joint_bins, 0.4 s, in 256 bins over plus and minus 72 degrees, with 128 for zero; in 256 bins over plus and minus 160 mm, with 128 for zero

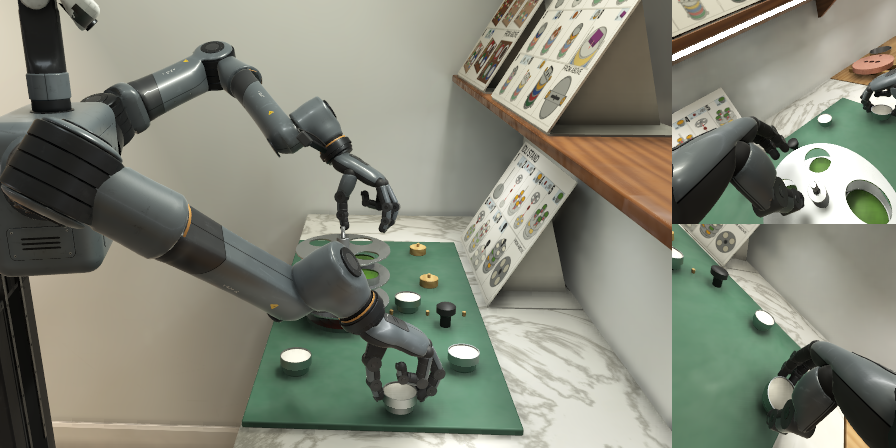R joints 86 95 -117 118 42 -29 73, 565 -352 49, 0 1 -100, 100 0 0, 43, tips 17 17 123, 26 76 125, 6 77 124, -13 40 63. L joints 104 60 -100 116 70 -38 74, 581 -19 195, -6 -23 -97, -93 38 -3, 57, tips 17 -10 124, 27 -83 125, 6 -83 125, -13 -41 64. Torso joints 653. Base. Camera 343 -1139 561, 15 94 -31, 99 -16 0

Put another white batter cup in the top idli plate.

138 130 136 145 134 97 145 75 128 128 128 128 128 128 128 127 128 128 128 126 123 114 136 96 174 130 53 158 128 128 128 128 128 128 128 128 128 128 128 128 127 128 128 128
